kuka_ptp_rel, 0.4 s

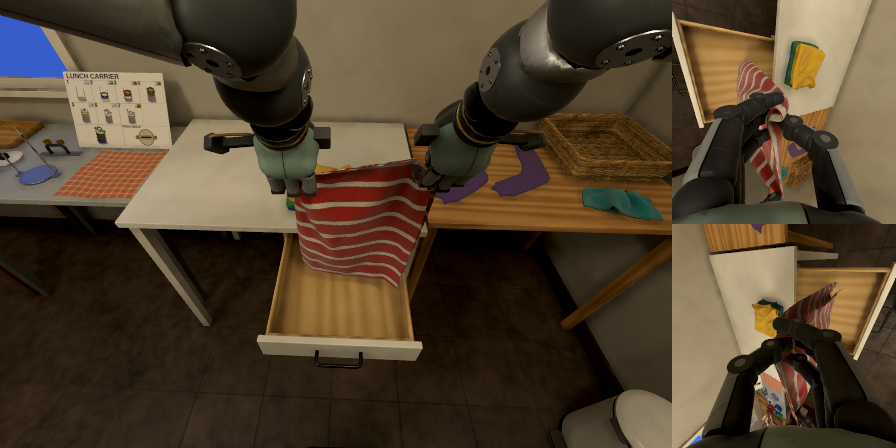R joints 147 35 -118 129 -65 5 -1, 524 -138 1226, 57 5 -82, -82 -3 -57, 0, tips 0 -2 145, 23 -3 143, 0 15 148, -23 0 145. L joints 144 21 -111 124 -71 7 13, 515 75 1224, 57 3 -82, 82 3 57, 0, tips 0 -3 143, 23 -9 145, 0 -20 148, -23 -14 145. Torso joints 782. Base. Head 2 47. Camera 134 2 1508, 68 2 -73, 3 -100 0

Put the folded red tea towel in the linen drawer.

R: PTP_REL {A1 -2.91, A2 -1.25, A3 -0.56, A4 2.51, A5 2.52, A6 1.44, A7 0.92}
L: PTP_REL {A1 -2.03, A2 0.27, A3 -0.08, A4 5.55, A5 0.06, A6 2.23, A7 7.77}
L: GRIP(0.5)
